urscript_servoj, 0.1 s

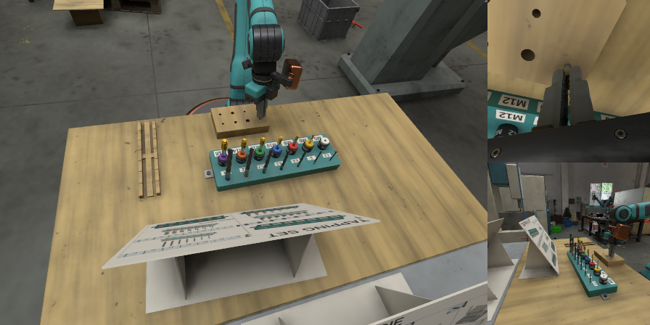R joints 22 -39 137 6 75 -44, 289 -69 61, 15 5 -99, -34 94 0, 4. Camera 751 -438 627, -46 33 -83, 45 89 11
servoj([0.3909, -0.6802, 2.3859, 0.1077, 1.3169, -0.7641])
rq_move(245)

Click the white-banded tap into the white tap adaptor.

servoj([0.3881, -0.6807, 2.3769, 0.1045, 1.3267, -0.7597])
rq_move(255)
